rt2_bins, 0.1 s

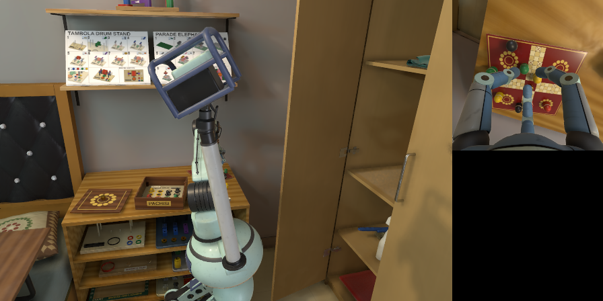R -184 -625 72, -5 10 -99, 100 -4 -6, 32, tips 0 -24 147, 21 12 146, -21 12 146. Base. Camera 86 1085 858, -18 -91 -36, -98 19 1

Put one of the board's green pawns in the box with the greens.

0 127 127 122 128 128 128 198 128 128 128 128 128 128 128 128 128 128 128 128
